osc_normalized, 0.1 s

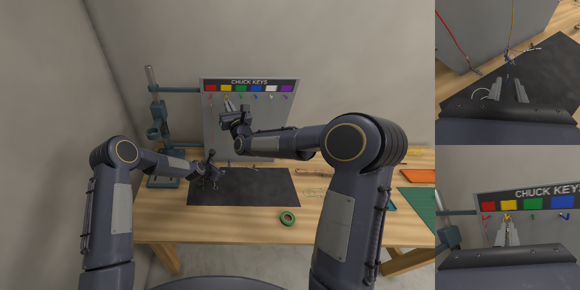R 693 -41 406, 97 24 8, 24 -97 0, 5. L 633 -12 64, 54 -48 -69, -66 -75 0, 26. Base. Head 0 44. Camera 57 0 793, 72 0 -69, 0 -100 0

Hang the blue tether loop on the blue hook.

[0.000, 0.000, 0.000, 0.000, 0.000, 0.000, 1.00, 0.000, 0.000, 0.000, 0.000, 0.000, 0.000, 0.53, 0.000, 0.000, 0.000, 0.000, 0.000]
